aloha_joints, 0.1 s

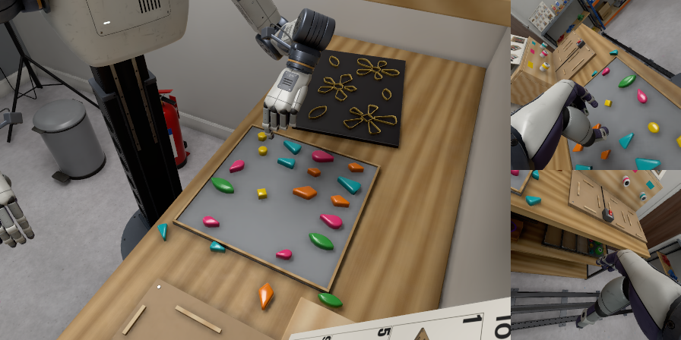R joints 80 125 -146 141 -15 -27 74, 190 -370 85, 0 0 -100, 100 0 0, 96, tips 15 -12 123, 21 106 124, 4 106 125, -13 107 122, -28 104 102. L joints 0 33 -3 131 64 -93 -36, 364 188 158, 0 0 -100, -32 95 0, 26, tips 15 -19 124, 15 -75 125, 6 -43 74, -10 -40 66, -21 -39 59. Torso joints 782. Base. Camera 876 -247 724, -56 40 -73, 60 80 -2
[0.000, 0.567, -0.048, 2.286, 1.122, -1.631, -0.635, 0.27, 0.015, -0.019, 0.124, 0.015, -0.075, 0.125, 0.006, -0.043, 0.074, -0.010, -0.040, 0.066, -0.021, -0.039, 0.059, 1.405, 2.177, -2.554, 2.463, -0.254, -0.476, 1.299, 1.00, 0.015, -0.012, 0.123, 0.021, 0.106, 0.124, 0.004, 0.106, 0.125, -0.013, 0.107, 0.122, -0.028, 0.104, 0.102, 0.782, 0.000, 0.000, 0.000]

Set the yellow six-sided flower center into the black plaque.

[-0.135, 0.588, 0.044, 2.301, 1.118, -1.566, -0.675, 0.21, 0.015, -0.021, 0.124, 0.015, -0.074, 0.125, 0.006, -0.044, 0.074, -0.009, -0.040, 0.066, -0.021, -0.039, 0.060, 1.405, 2.179, -2.555, 2.463, -0.255, -0.476, 1.299, 1.00, 0.015, -0.012, 0.123, 0.021, 0.106, 0.124, 0.004, 0.106, 0.125, -0.013, 0.107, 0.122, -0.028, 0.104, 0.102, 0.782, 0.000, 0.000, 0.000]
